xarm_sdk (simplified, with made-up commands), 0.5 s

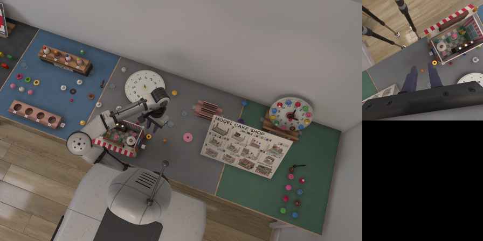R 515 122 274, -33 9 -94, 27 96 0, 26. Base. Camera 97 -122 1643, 34 9 -94, 34 -94 3
arm.set_servo_cartesian([514.8, 122.2, 273.6, -180.0, -19.9, 164.1])
arm.set_gripper_position(199)
base.move(0.0, 0.0, 0.0)

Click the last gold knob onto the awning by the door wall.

finish()
